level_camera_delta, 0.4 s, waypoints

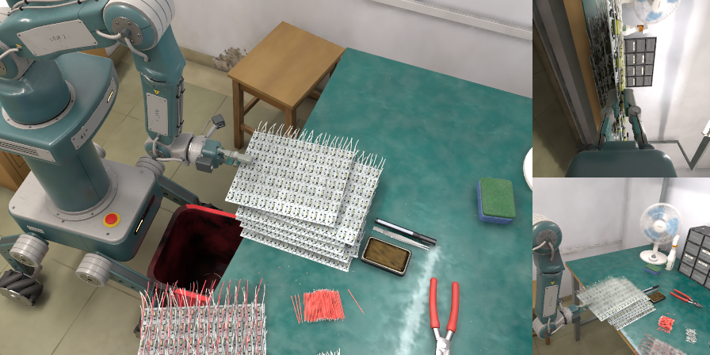R -66 931 697, 96 0 -29, 0 -100 -1, 6. Base. Camera 975, -2 82 58, 100 3 0

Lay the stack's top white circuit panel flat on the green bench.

R522474517501501499494
